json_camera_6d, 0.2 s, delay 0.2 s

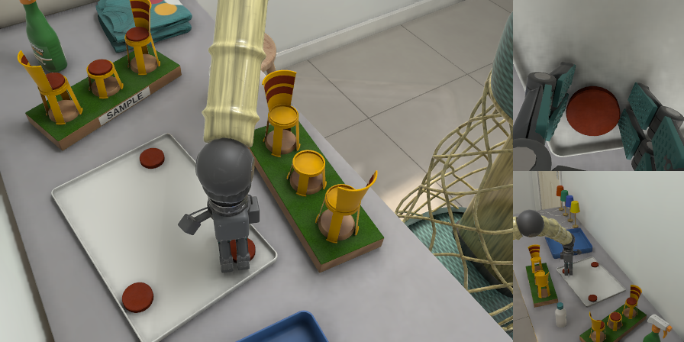R -44 141 892, 1 64 77, -16 -76 63, 57. Base. Camera 797, 0 -64 -77
{"arm": {"position": [-0.044, 0.141, 0.892], "rotation": [-0.987, 0.126, -0.096, -0.158, -0.759, 0.631], "gripper": 0.057}, "base": [0.000, 0.000, 0.000]}

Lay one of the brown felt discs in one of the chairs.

{"arm": {"position": [-0.045, 0.142, 0.893], "rotation": [-0.987, 0.126, -0.096, -0.158, -0.759, 0.632], "gripper": 0.052}, "base": [0.000, 0.000, 0.000]}
